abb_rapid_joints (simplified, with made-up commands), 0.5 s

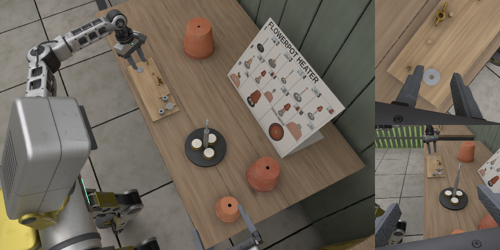R joints 40 52 2 108 -55 90 -50, 381 -213 344, 8 93 -35, 97 1 25, 110. L joints 26 78 -23 76 -85 86 -73, 406 522 74, 13 -27 -95, -89 -45 0, 39. Torso joints 394. Base. Camera 290 -289 1079, 16 41 -90, 91 -42 -3
T_ROB_R: MoveAbsJ [39.7,52.5,1.5,108.2,-55.1,90.4,-50.2], v10, fine, tool0;
T_ROB_R: g_MoveTo 110.0;
T_ROB_L: MoveAbsJ [26.3,77.9,-23.4,75.7,-84.6,85.6,-73.0], v10, fine, tool0;
T_ROB_L: g_MoveTo 39.4;
Set_torso [394.5];
Set_base [0.0,0.0,0.0];

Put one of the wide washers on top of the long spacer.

T_ROB_L: MoveAbsJ [27.5,77.6,-23.8,74.4,-86.4,86.4,-73.5], v20, fine, tool0;
Set_base [-0.2,0.0,0.0];
